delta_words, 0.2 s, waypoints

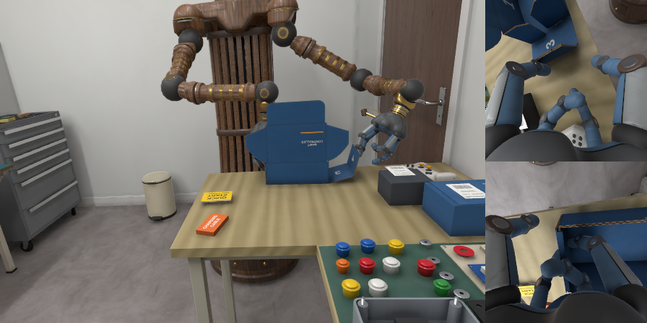R 70 393 1149, -4 100 0, 53 2 -85, 32, tips 0 -80 179, 17 0 178, 0 -28 107, -19 1 179. L 454 379 1110, -54 83 -15, -20 5 98, 33, tips 0 75 179, 52 -2 179, 0 22 123, -23 0 179. Base. Camera 440, -2 31 95, 100 8 0

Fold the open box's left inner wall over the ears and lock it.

R down 9 away 2 cw 1 open 3t500500500i500498499m500504514r505505498 L left 27 up 4 away 5 tipnear 4 tipleft 4 close 3t500501500i501505500m500503491r500500500 B500500500
